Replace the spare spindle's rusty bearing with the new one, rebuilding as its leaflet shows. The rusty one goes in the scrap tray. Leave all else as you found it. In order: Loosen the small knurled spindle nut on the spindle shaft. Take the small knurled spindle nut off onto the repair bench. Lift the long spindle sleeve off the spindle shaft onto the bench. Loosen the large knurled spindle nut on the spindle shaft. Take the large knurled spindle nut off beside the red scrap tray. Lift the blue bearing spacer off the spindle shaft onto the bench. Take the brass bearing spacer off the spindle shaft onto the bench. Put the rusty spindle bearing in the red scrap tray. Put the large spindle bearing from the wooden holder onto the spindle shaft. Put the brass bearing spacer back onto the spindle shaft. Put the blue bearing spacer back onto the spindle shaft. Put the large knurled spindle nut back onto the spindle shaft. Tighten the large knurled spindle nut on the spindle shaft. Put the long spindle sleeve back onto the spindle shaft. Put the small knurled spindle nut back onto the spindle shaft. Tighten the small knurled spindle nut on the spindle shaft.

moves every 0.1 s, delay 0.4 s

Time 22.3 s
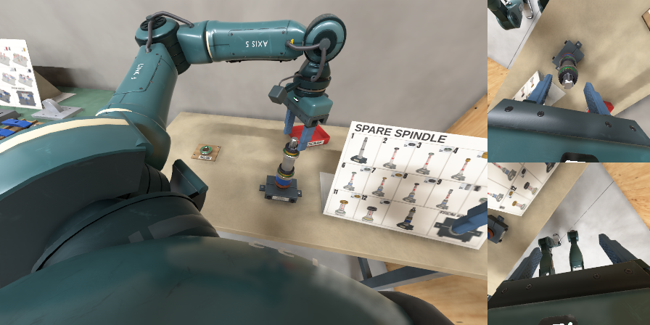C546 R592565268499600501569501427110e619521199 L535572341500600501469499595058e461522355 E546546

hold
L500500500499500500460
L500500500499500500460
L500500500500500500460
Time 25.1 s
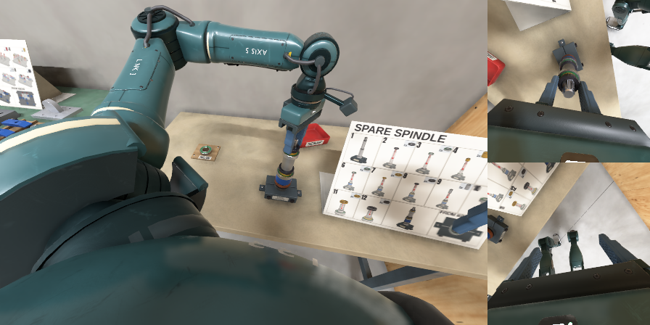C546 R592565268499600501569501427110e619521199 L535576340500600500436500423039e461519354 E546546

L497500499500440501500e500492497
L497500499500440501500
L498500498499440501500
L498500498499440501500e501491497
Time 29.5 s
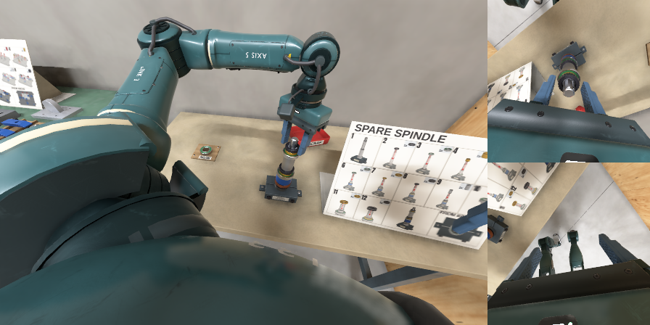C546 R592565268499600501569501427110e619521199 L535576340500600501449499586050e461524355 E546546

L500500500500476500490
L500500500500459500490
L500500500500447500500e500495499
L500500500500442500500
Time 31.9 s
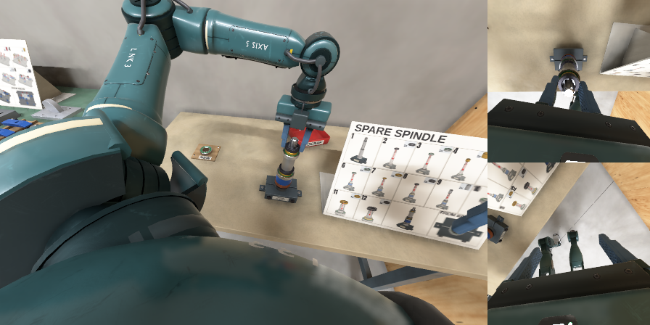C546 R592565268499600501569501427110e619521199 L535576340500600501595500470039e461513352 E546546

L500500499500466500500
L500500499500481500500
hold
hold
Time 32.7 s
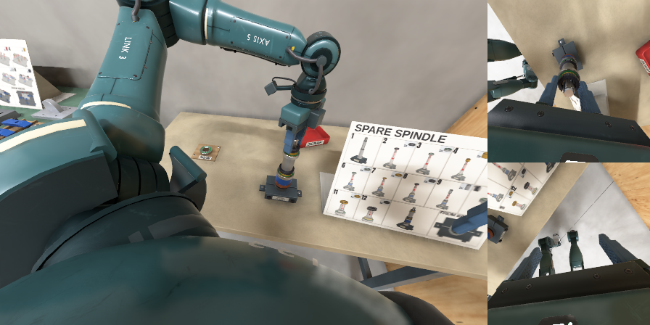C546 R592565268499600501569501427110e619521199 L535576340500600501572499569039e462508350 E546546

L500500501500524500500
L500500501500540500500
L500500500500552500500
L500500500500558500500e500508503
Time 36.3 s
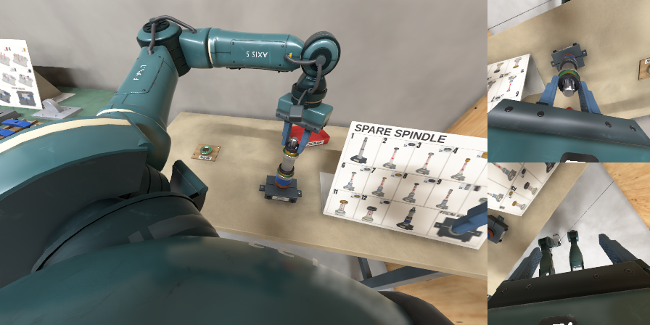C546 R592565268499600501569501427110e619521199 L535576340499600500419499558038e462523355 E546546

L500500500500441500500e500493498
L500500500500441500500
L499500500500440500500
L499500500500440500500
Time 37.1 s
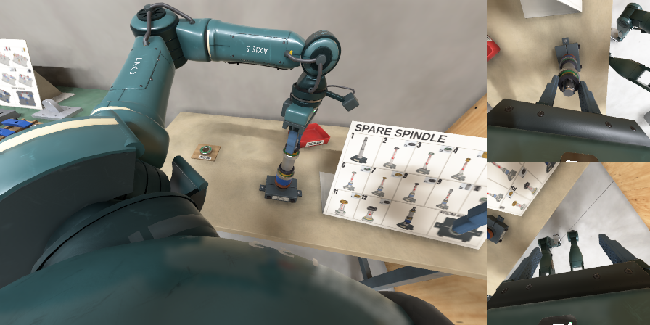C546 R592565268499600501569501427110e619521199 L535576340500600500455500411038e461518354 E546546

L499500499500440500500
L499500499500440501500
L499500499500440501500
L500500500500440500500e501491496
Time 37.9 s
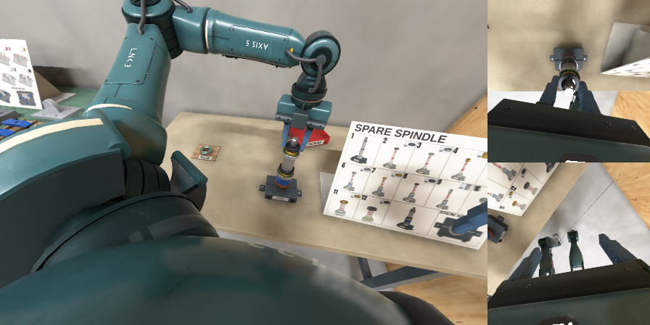C546 R592565268499600501569501427110e619521199 L535576340500600501595500470038e461513352 E546546

L500500500500466500500
L500500500500481500500
hold
hold
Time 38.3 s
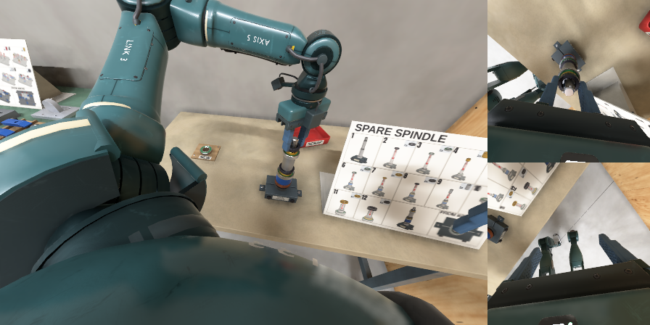C546 R593564268499600501569501427110e619521199 L535576340500600501587499550038e461509350 E546546

hold
L500500500500501500512
L500500500500503500500
L500500500500512500500
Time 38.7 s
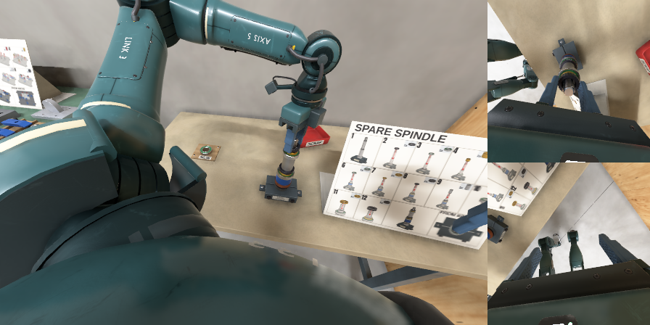C546 R592565268499600501569501427110e619521199 L535576340500600501572499569038e462508350 E546546

L499500500500524500500
L499500500500539500500
L500500500500552500500e499506503
L501500500500558500500
L501500500500559500500
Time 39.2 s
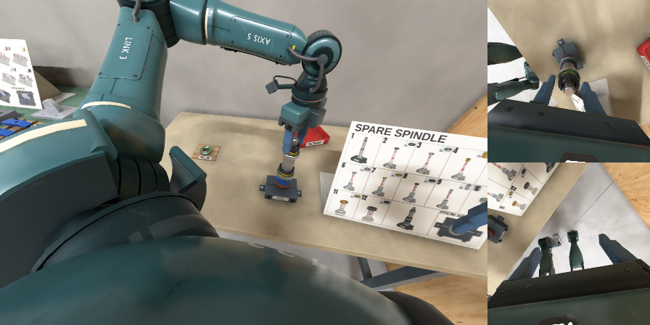C546 R592565268499600501569501427110e619521199 L535576340500600501577499563050e462508350 E546546

L500500500500560500500
L500500500500559500500e499506502
L499500500500559500500
L500500500500560500500
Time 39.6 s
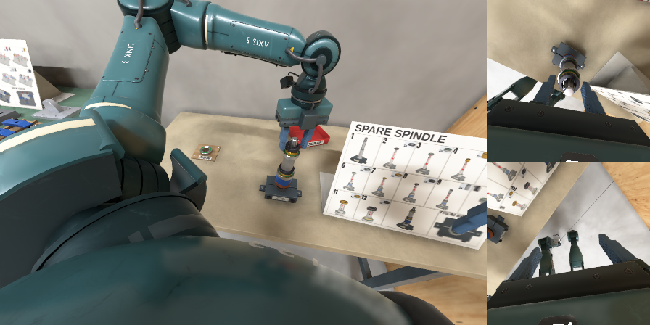C546 R592565268499600501569501427110e619521199 L535576340500600501600500500050e461511351 E546546

L500500500500559500500e500506502
L500500500500560500500
L500500500500559500500
L500500500500560500500e500506502
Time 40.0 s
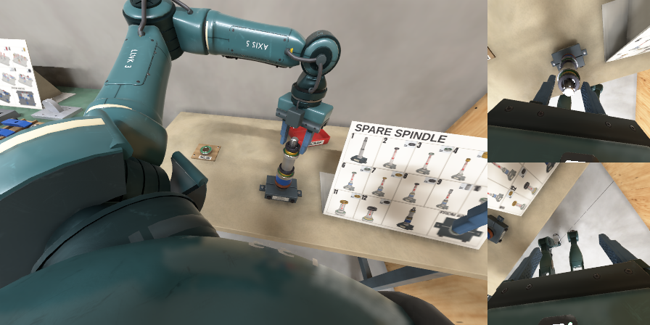C546 R593565268499600501569501427110e619521199 L535576340500600500565500424050e461514353 E546546

L500500500500559500500
L500500500500559500500
L500500500500559500500e501504501
L500500500500560500500
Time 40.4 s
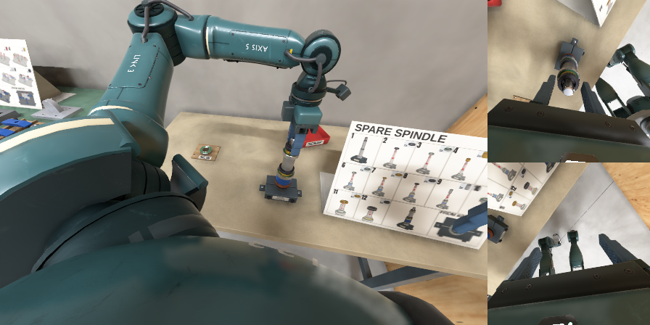C546 R592565268499600501569501427110e619521199 L535576340500600500485500401050e461518354 E546546

L500500500500560500500
L500501500500560501500e501506502
L500500500500559501500
L500500500500560500500e500504501
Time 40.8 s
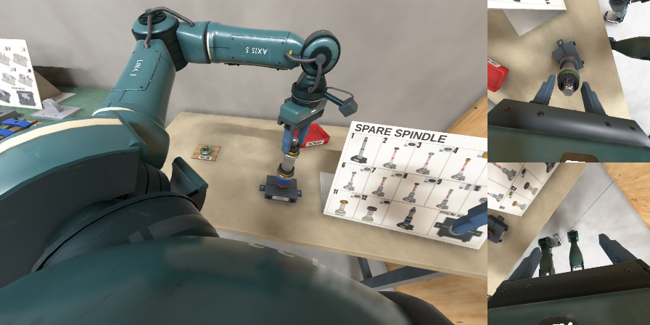C546 R592565268499600501569501427110e619521199 L535576340500600500415500447050e461520354 E546546

L500500500500560500500
L500500500500557500500
L500500500500546500500e501501500
L500500500500533500460
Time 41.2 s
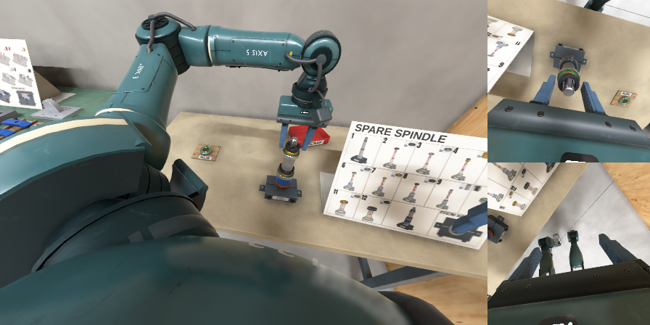C546 R592565268499600501569501427110e619521199 L535576340499600501405499530050e462522355 E546546

L500500500500519500460
L500500500500506500460
L500500500500490500461
L500500500500476500500
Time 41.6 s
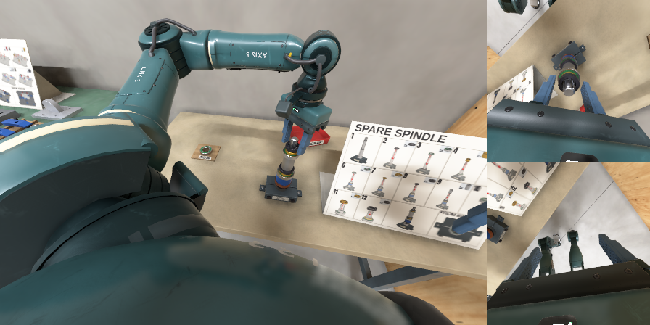C546 R592565268499600501569501427110e619521199 L535576340500600501454499589050e461524355 E546546

L500500500500460500500
L500500500500447500500e500495499
L500500500500441500500
L500500500500441500500
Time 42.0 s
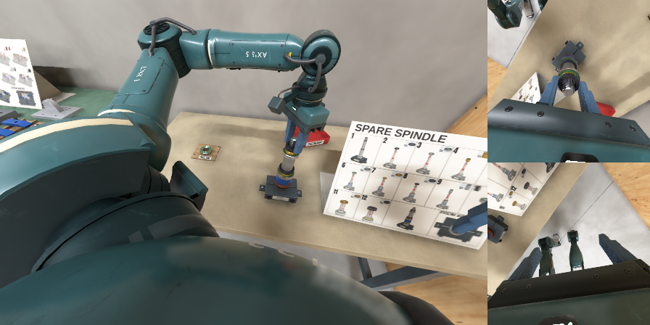C546 R593565268499600501569501427110e619521199 L535576340500600501464499593038e461524355 E546546

L500500500500440500500e500493498
L500500500500440500500
L500500500500440500500
L500500500500440500500
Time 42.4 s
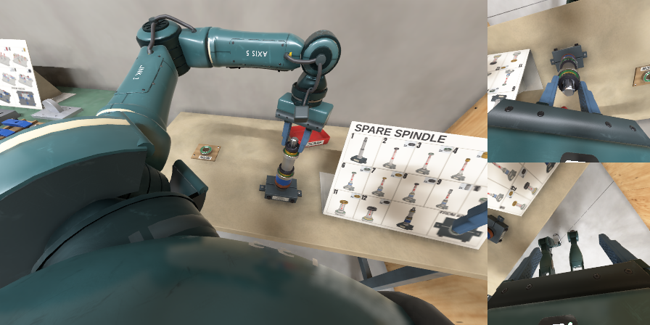C546 R592565268499600501569501427110e619521199 L535576340500600501413499549038e461523355 E546546

L500500500500441500500e499493498
L499500500500441500500
L499500500500441500500
L499500500500441500500e499493498
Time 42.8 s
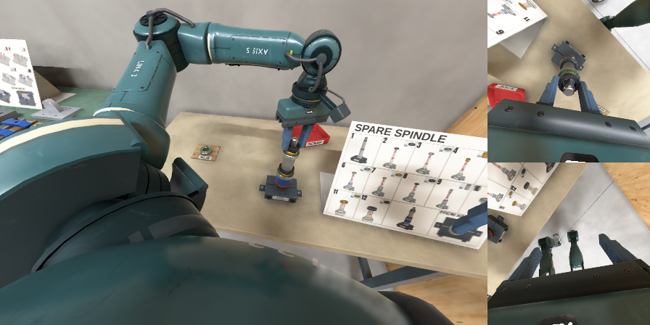C546 R592565268499600501569501427110e619521199 L535576340500600500406500465038e461520354 E546546

L499500500500440500500
L499500500500440500500
L499500500500440500500
L499500499500441500500e500490496
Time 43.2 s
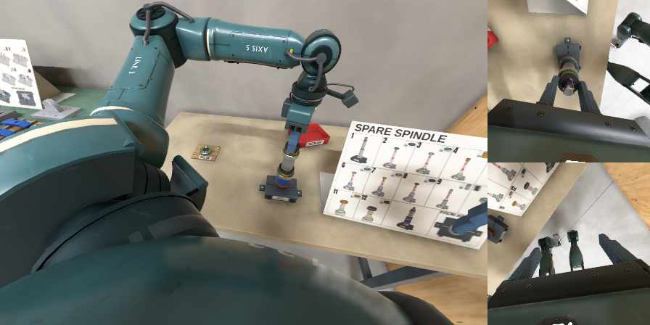C546 R592565268499600501569501427110e619521199 L535575340500600500465500406038e461518354 E546546

L499500499500440500500
L499500499500440500500
L499500499500440500500
L500500499500441500500
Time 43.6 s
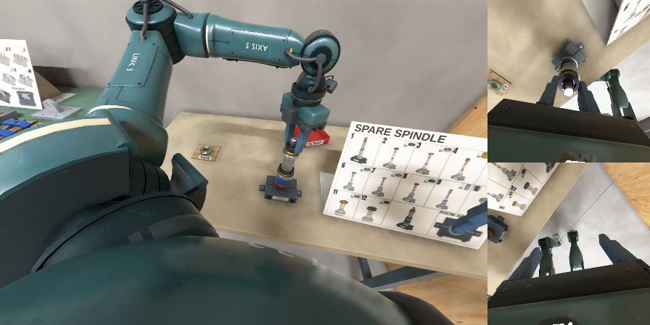C546 R592565268499600501569501427110e619521199 L535576340500600500548500412038e461516353 E546546

L500500499500441500500e501490496
L500500499500442500500
L500500499500452500500
L500500499500467500500
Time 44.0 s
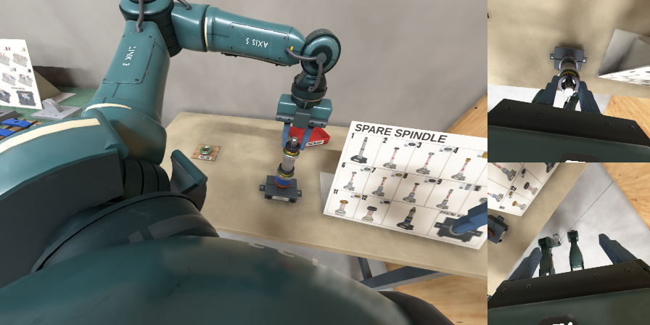C546 R592565268499600501569501427110e619521199 L535575341500600501598500481038e461512352 E546546

L500500499500482500500
hold
hold
hold
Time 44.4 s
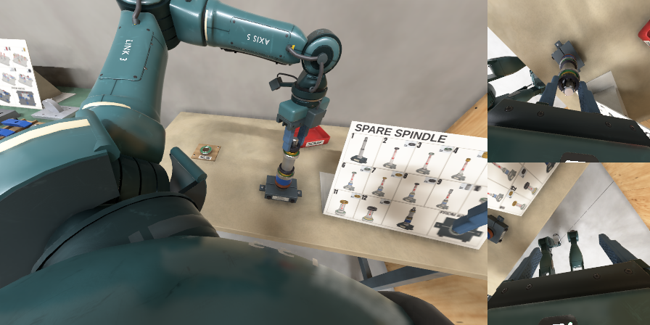C546 R592565268499600501569501427110e619521199 L535575341500600501583499556038e461509350 E546546

L500500499500501500512
L500500499500503500500
L500500500500512500500
L500500501500524500500e499502501
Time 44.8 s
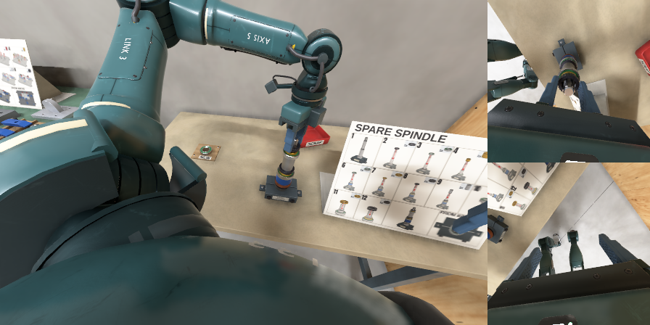C546 R592565268499600501569501427110e619521199 L535575340500600501572499569038e462508350 E546546

L500500500500540500500
L500500500500553500500
L500500500499558500500e499508503
L500500501500559500500
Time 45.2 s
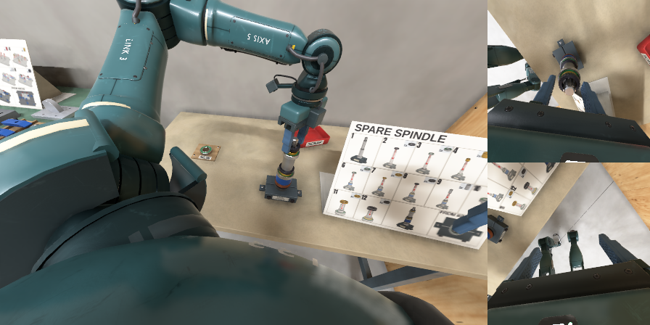C546 R592565268499600501569501427110e619521199 L535575340500600501580500560050e462509350 E546546

L500500500500559500500
L500501499500560500500e500507503
L500500500500559500500
L500500500500559500500
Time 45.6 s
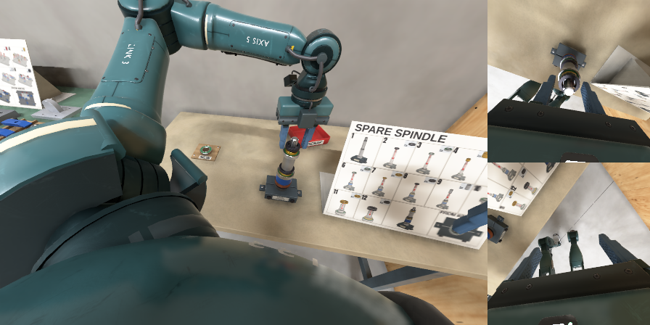C546 R592565268499600501569501427110e619521199 L535575340500600500599500489050e461511351 E546546

L500500500500559500500e500506502
L500500500500560500500
L500500500500559500500
L500500500500559500500e500506502
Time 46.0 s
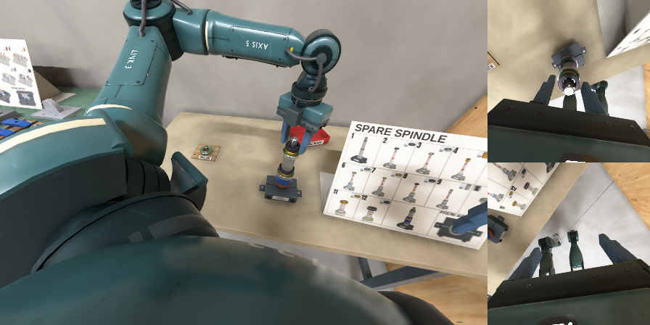C546 R592565268499600501569501427110e619521199 L535575340500600501557500418050e461514353 E546546

L500500500500560500500
L500500500500559500500
L500500500500559500500e501504501
L500500500500559501500
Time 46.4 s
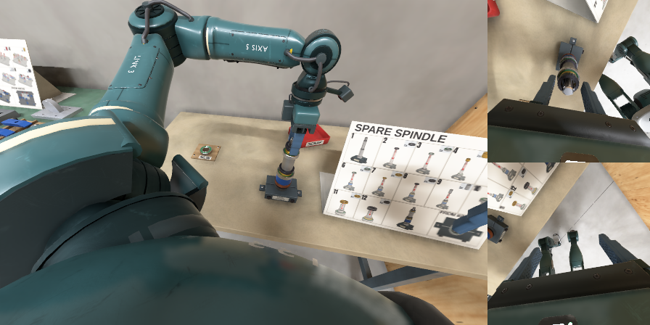C546 R592565268499600501569501427110e619521199 L535575340500600501474501403050e461517354 E546546

L500500500500559501500
L500500500500559500500
L500500501500560500500e500504501
L500500500500560500500
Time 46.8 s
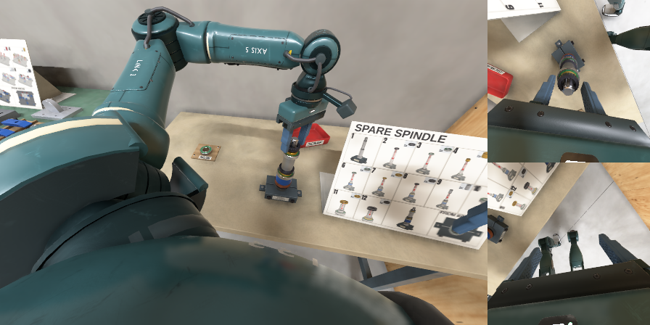C546 R592565268499600501569501427110e619521199 L535575340500600501410500457050e461520354 E546546

L501500500500560500500
L500501500500557501500e501504501
L500500500500547501500
L500500500500534500460
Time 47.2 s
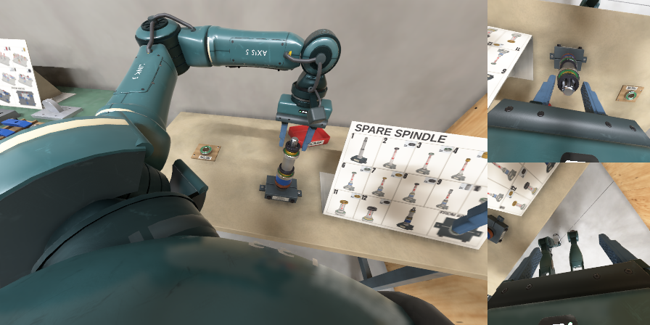C546 R593565268499600501569501427110e619521199 L535575340500600501408499540050e461522355 E546546

L500500500500519500460
L500500500500505500460
L500500500500489500461
L500500500500476500500
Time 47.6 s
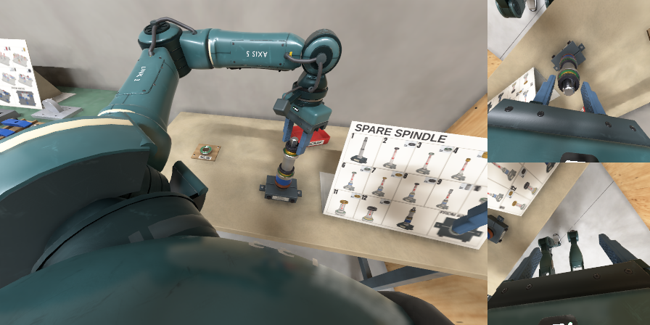C546 R592565268499600501569501427110e619521199 L535575340500600501460499592050e462524355 E546546

L500500500500460500500e499495499
L500500500500447500500
L500500500500441500500
L500500500500440500500e500493498
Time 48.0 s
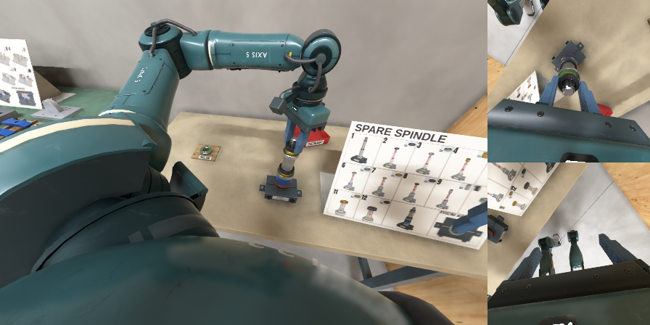C546 R593565268499600501569501427110e619521199 L535575340500600501460499592039e462524355 E546546

L500500500500440500500
L500500500500441500500
L500500500500441500500
L500500500500441500500e499493498
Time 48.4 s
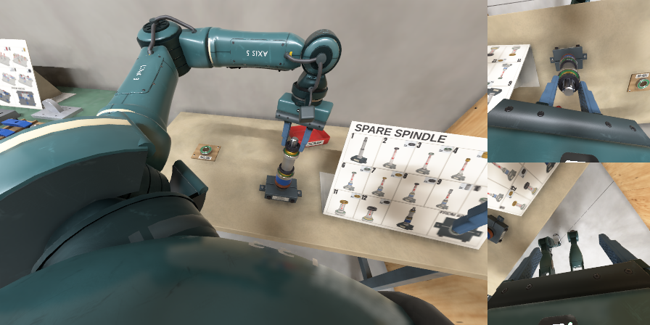C546 R592565268499600501569501427110e619521199 L535575340499600501408499539038e462523355 E546546

L500500500500440500500
L500500500500440500500
L499500500500441500500e499493498
L499500500501440500500
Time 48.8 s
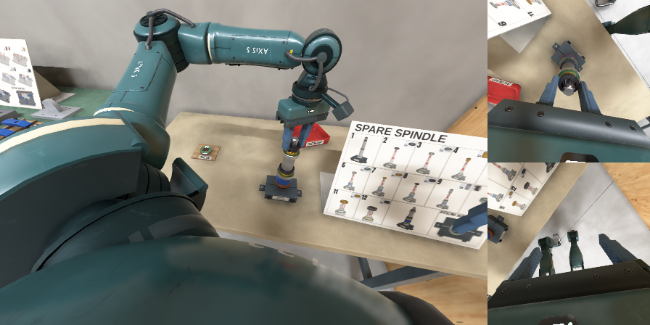C546 R592564268499600501569501427110e619521199 L535575340500600500410500456038e461521354 E546546

L499500500501441500500
L499500500500441500500
L499500500500440500500e500492497
L499500499500440500500
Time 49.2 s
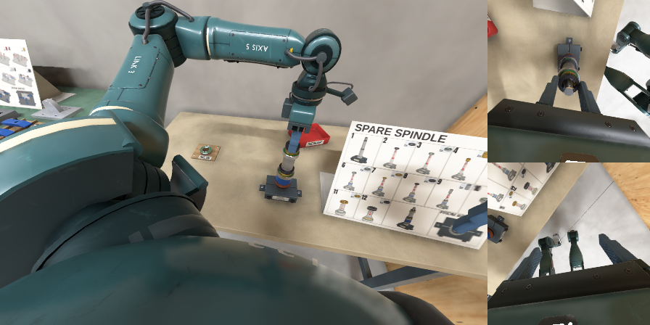C546 R592565268499600501569501427110e619521199 L535575340500600500476500403038e461518354 E546546

L499500499500441500500
L499500499500441500500e501492497
L500500499499440500500
L500499499499440500500
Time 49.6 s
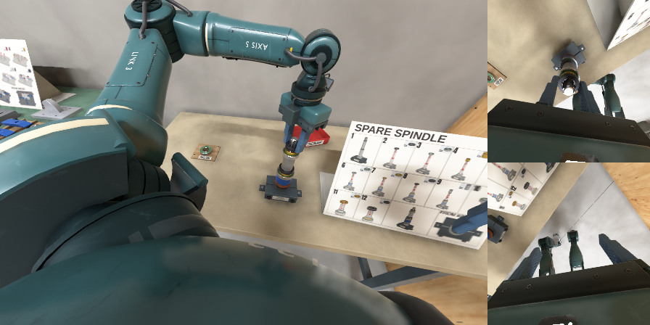C546 R592565268499600501569501427110e619521199 L535575341501600500558500419038e461515353 E546546

L500499499499440500500e501490496
L500498499500442500500
L500497500500454500500
L500498500500466500500
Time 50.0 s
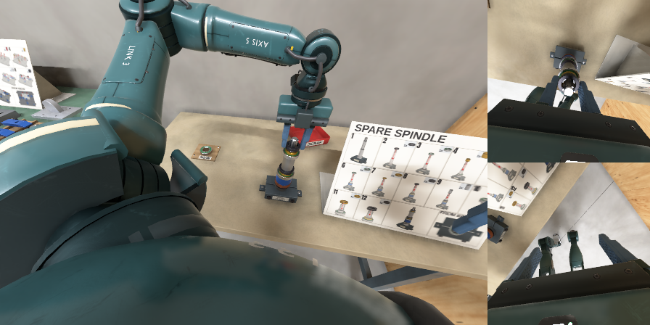C546 R592565268499600501569501427110e619521199 L535575341500600501600500491038e461512352 E546546

L500499500500481500500
hold
hold
hold
